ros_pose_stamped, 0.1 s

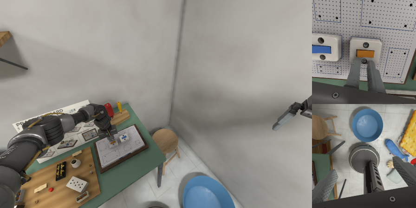R 310 -400 545, 0 0 -100, -64 -77 0, 110. L 568 320 77, 0 0 -100, -40 91 0, 14. Base. Head 1 43. Camera 133 1 833, 73 1 -69, 1 -100 0
right_pose: {position: {x: 0.3104, y: -0.4002, z: 0.5446}, orientation: {x: -0.939, y: 0.343, z: 0.003, w: 0.000}}
right_gripper: {position: 0.1100}
left_pose: {position: {x: 0.5681, y: 0.3203, z: 0.0773}, orientation: {x: 0.207, y: -0.978, z: 0.000, w: 0.001}}
left_gripper: {position: 0.0141}
base: {forward: 0.0000, left: 0.0000, turn_left: 0.000}
head: {pan: 0.015, tilt: 0.755}

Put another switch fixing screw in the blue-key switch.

right_pose: {position: {x: 0.3102, y: -0.4002, z: 0.5447}, orientation: {x: -0.939, y: 0.343, z: 0.002, w: 0.000}}
left_pose: {position: {x: 0.5531, y: 0.3280, z: 0.1012}, orientation: {x: 0.194, y: -0.981, z: 0.000, w: 0.002}}
